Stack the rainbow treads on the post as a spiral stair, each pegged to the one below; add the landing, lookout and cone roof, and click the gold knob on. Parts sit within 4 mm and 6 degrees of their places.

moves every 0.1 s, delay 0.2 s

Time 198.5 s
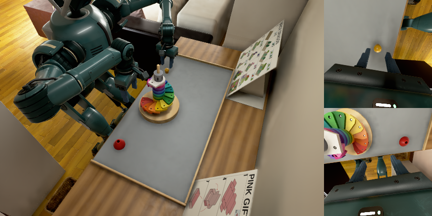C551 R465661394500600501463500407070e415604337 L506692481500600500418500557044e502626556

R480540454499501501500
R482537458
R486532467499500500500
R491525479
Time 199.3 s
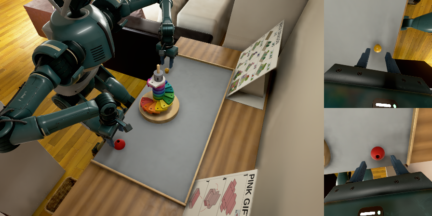C551 R450691364500600500463500407070e383628331 L506692481500600500418500557044e502626556

hold
R500500500
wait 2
R501506501
R501512503
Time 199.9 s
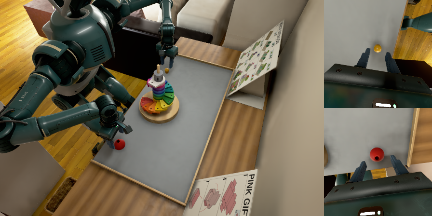C551 R450692363500600500463500407070e383628331 L506692481500600500418500557044e502626555

R501521503501500500500
R501526502
R501522500
R500515500
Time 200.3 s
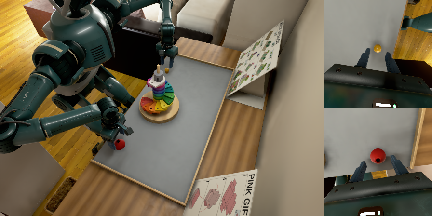C551 R451698364500600500463500407070e384628331 L506692481500600500418500557044e502626555

R500508500
hold
hold
R500496500
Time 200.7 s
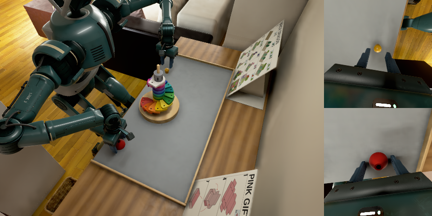C551 R451705364500600501463500407069e386629330 L506692481500600500418500557044e502626555

R500490500
R500482500
R500477500
R500479500
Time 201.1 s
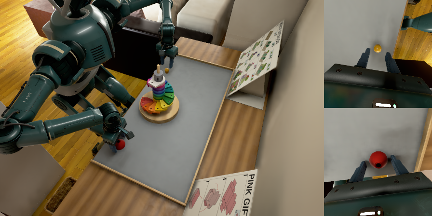C551 R451702364500600501463500407070e386629330 L506692481500600500418500557044e502626555

R500484500
R500489500
R500494500
hold
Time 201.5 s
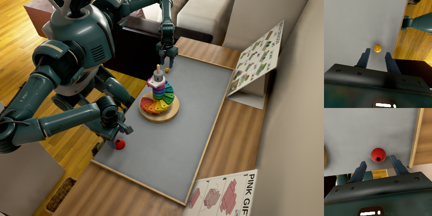C551 R451694364500600501463501407070e383628331 L506692481500600500418500557044e502626555

hold
hold
R500505501
R500512501
R500521500
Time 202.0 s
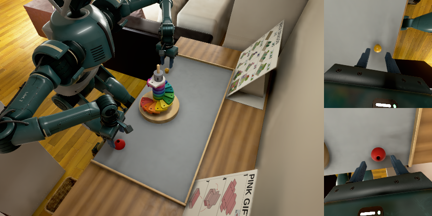C551 R451693364500600501463501407070e383628331 L506692481500600500418500557044e502626555

R500527500
R500523500
R500515500
R500507500
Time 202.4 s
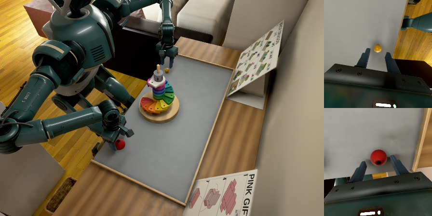C551 R451701365500600501463501407070e385629331 L506692481500600500418500557044e502626555

hold
hold
R500500500500500500460
R500500500500500500460
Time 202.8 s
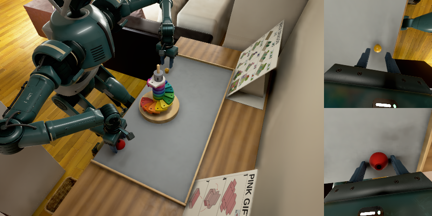C551 R451705365500600501463500407070e386630330 L506692481500600500418500557044e502626555

R500500500500500500460
R500500500500500500460
R500500500500500500460
R500500500500500500490
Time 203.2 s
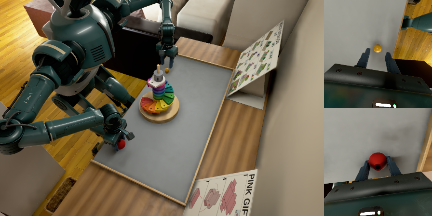C551 R451705365500600500463500407047e386630330 L506692481500600500418500557044e502626555

R500497500500500500490
R500491500500500500490
R502480503
R506468507
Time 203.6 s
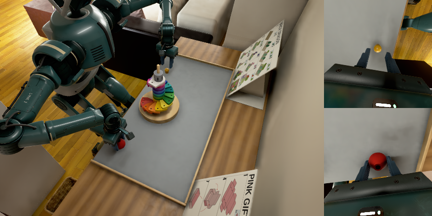C551 R451704365500600500463500407047e386630330 L506692481500600500418500557044e502626555

R512458514e515486499
R518451521e527478499
R522447526e537472502
R524447529e540469505
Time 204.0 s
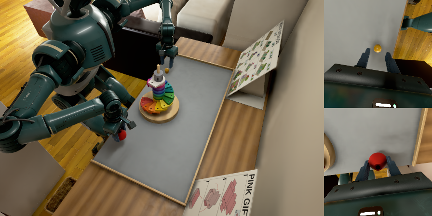C551 R455688369500600500463500407047e388627330 L506692481500600500418500557044e502626555

R525448530e540467509
R526448531
R526449531
R526450532
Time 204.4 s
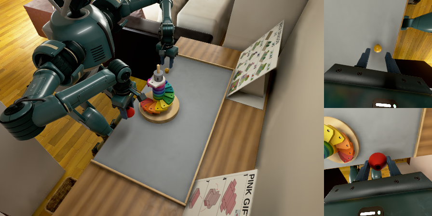C551 R465665382500600500463500407047e405613332 L506692481500600500418500557044e502626555

R527450532
R528451533e533467530
R529455534
R529461535
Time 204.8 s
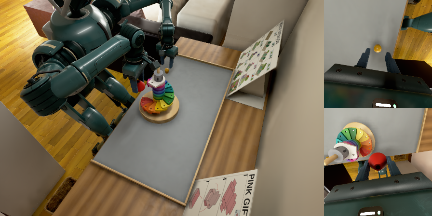C551 R477643396499600500463500407047e422599341 L506692481500600500418500557044e502626555

R528473534
R527487532
R521501525
R513511514
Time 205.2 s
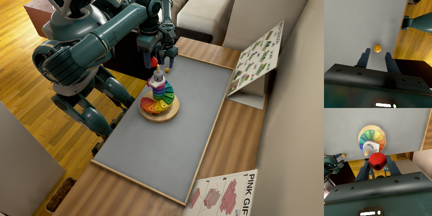C551 R490628411499600500463500407047e436588356 L506692481500600500418500557044e502626555

R506513506
R502510502
R500506500
R500503499
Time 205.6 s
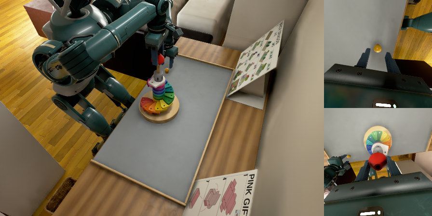C551 R495632417500600500463500407047e443588362 L506692481500600500418500557044e502626555

hold
hold
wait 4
R500504500
R500509500
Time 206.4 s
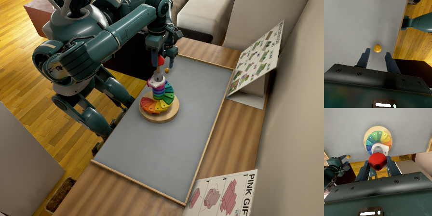C551 R495633416500600500463500407047e444589362 L506692481500600500418500557044e502626556

R500511500
R500510500
R500510500
R500511500
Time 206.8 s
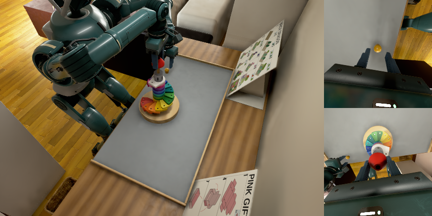C551 R495636416500600500463500407047e444590361 L506692481500600500418500557044e502626556

R500517500e500504497
R500521500e501505496
R500518500
R500512500
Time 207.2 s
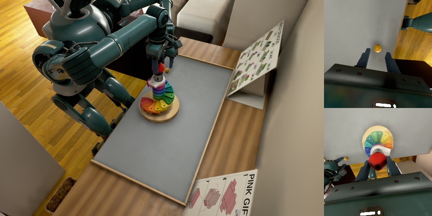C551 R495643416500600500463500407047e444591360 L506692481500600500418500557044e502626555

R500506500
hold
hold
L501505500
L501511500
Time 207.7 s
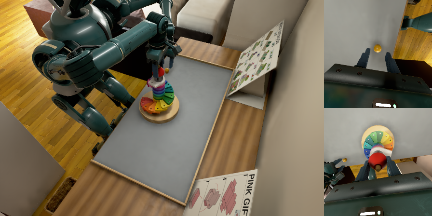C551 R495647416500600500463500407047e445593359 L506692481500600500418500557044e502626555

L501519500
L500524500
L500521500
L500513500
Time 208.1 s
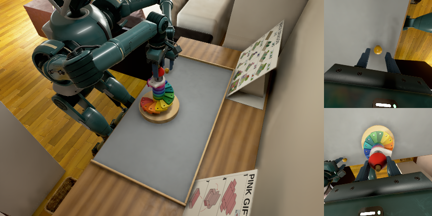C551 R495647416500600500463500407047e445593359 L506697481500600500418500557044e503628555

L500506500
hold
hold
hold
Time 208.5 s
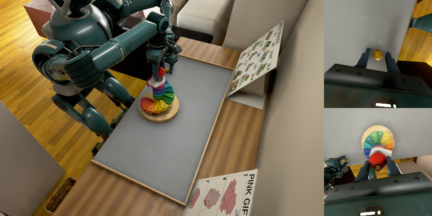C551 R495647416500600500463500407047e445593359 L506703481500600500418500557044e503631554

R500501500500500500521 L500500500500500500460
L500500500500500500460
L500500500500500500460
L500500500500500500466
hold
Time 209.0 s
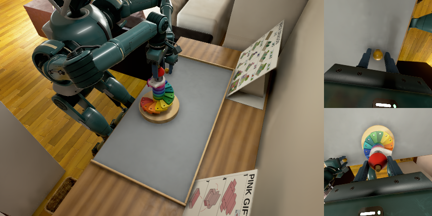C551 R495647416500600500463500407057e445593359 L506703481500600500418500557034e503631554

hold
R500496500 L500497500
R500490500 L500491500
R499480498e499498501 L501481497e500489499
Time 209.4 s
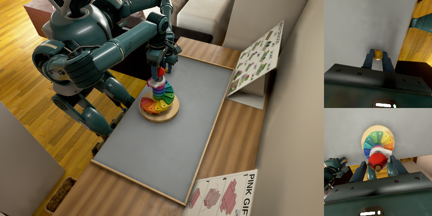C551 R495647416500600500463500407068e445593359 L506703481500600500418500557025e503631554

R497469494e491489500 L502470491e502484495
R494467482 L505461481e507481487
R489473467 L508455469500500500500
R484482452 L510454460
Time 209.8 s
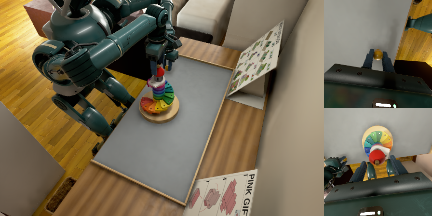C551 R495639415500600500463500407068e443591359 L507695480500600500418500557025e503627554

R480490442e463507467 L511455456
R478498437e460513466 L509456455
R478505436e460519468 L505456455
R479510439e462521474 L500456455
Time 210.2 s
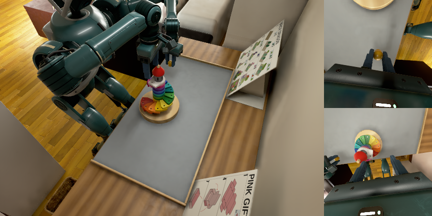C551 R488630396500600500463500407068e430592349 L511676464500600500418500557025e509618539

R481513445 L495455456
R485515458 L489455457
R491516474 L484456458
R496514487 L479457459
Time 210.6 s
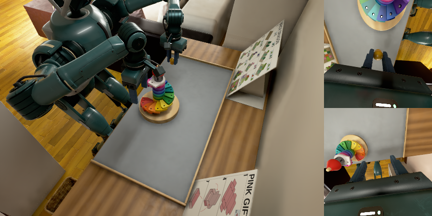C551 R478633369500600501463501407068e413601338 L511656444500600500418500557025e510607519

R499509496499501500500 L476459461
R500505500 L477464465
L480472470
L485484477
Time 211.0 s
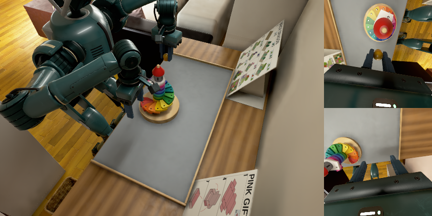C551 R476639362500600500463500407068e408605335 L501637426500600500418500557025e504597499

L491497486
L496505494
L500507498
L501505500
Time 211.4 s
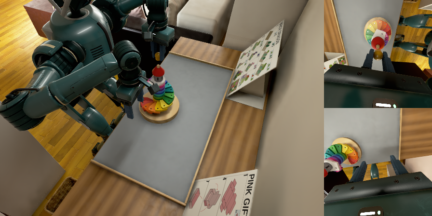C551 R476639362500600500462500407068e408606335 L494629416500600500418500557025e499593488

L500503501
hold
L500500500
hold
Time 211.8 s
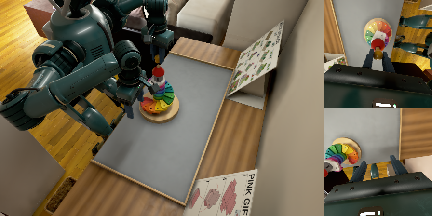C551 R476639362500600500462500407068e408606335 L494631416500600500418500557025e499594488

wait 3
L500503500
L500507500
L500509500
L500509500
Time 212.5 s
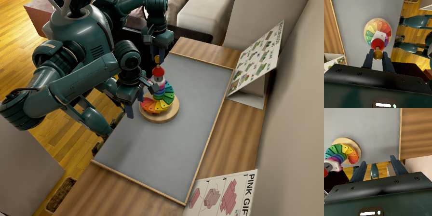C551 R476639362500600500462500407068e408606335 L494632416500600500418500557025e499594488

L500509500
L500509500
L500509500
L499509500
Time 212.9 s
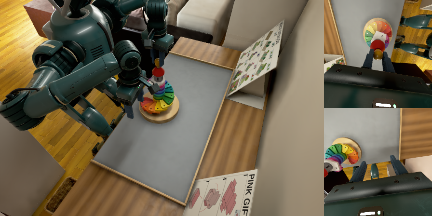C551 R476639362500600500462500407068e408606335 L494636416500600500418500557025e501596489

L499509500
L500512500
hold
L499512500
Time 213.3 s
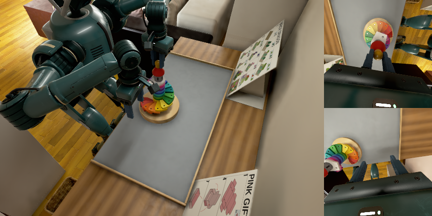C551 R476639362500600500462500407068e408605335 L494638416501600499418501557025e501597489

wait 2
L499508500
L499505500
L499501500
L499498500
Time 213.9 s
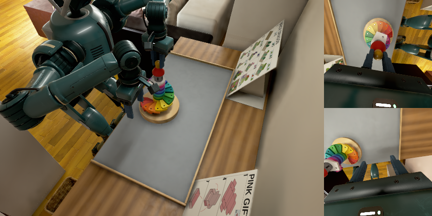C551 R476639362500600500462500407068e408606335 L494638416501600499418501557025e501597489

hold
hold
L499499500500500500530
hold
L499495500
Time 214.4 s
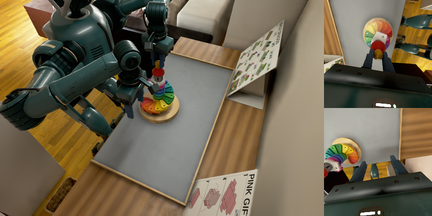C551 R476639362500600500462500407068e408606335 L494638416500600500418500557025e501597489

L500489500e496492501
L500482501
L500478502
L500480506
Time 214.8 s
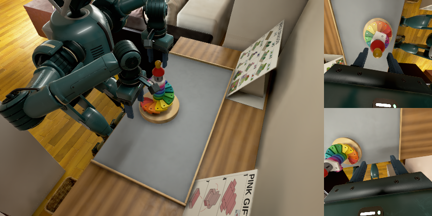C551 R476639362500600500462500407068e408605335 L494634416500600500418500557055e500595489

L500483510
L500486516e498489516
L499489521e497485523
L499491528e501489529
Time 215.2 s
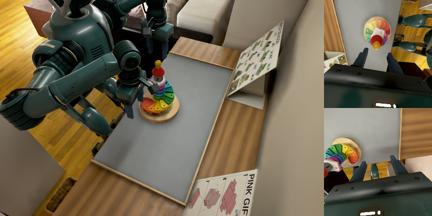C551 R476639362500600500462500407068e408605335 L494626419500600500418500557055e499591490

L499493534e504495534
L499495539
L498497539
L498498531
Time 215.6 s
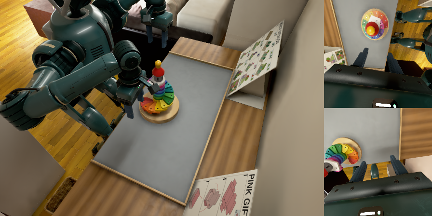C551 R476639362500600500462500407068e408605335 L494622432501600500418501557055e499587502

L499499521
L499500513
L500500507
hold
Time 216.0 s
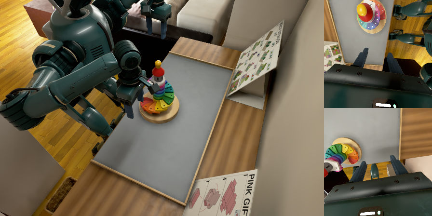C551 R476639362500600500462500407068e408606335 L493622445501600500418501557055e501587516

L500500500
hold
hold
hold
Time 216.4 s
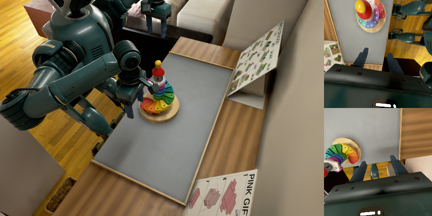C551 R476639362500600500462500407068e408606335 L493621446501600500418500557055e501588517

hold
hold
hold
hold
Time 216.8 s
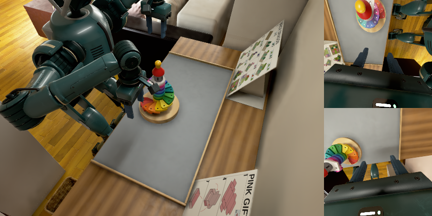C551 R476639362500600500462500407068e408606335 L493621446501600500418500557055e501588517

hold
hold
hold
hold
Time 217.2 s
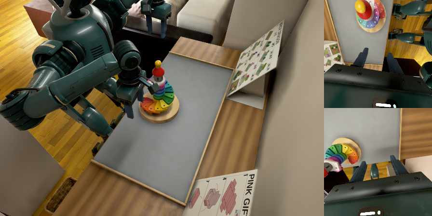C551 R476639362500600500462500407068e408606335 L493621446501600500418500557055e501588517

done
